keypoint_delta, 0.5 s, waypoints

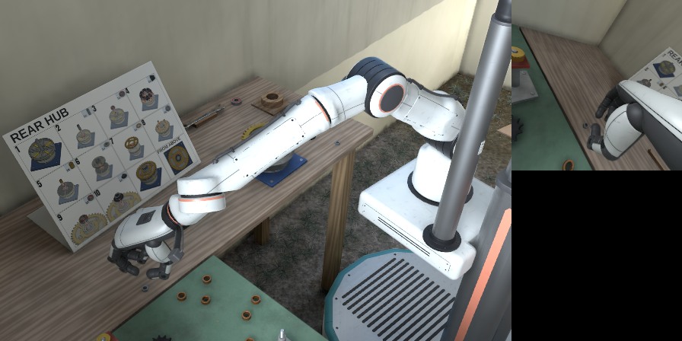R -259 920 755, -5 100 1, -97 -5 22, 5, tips 24 48 155, 25 86 157, 9 62 105, -14 58 94, -31 55 85. Base. Camera 957, -1 64 77, 100 1 0

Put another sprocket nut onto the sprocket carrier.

R497535488495500502504501500t500500500i500500499m500499500r500500499l500500500
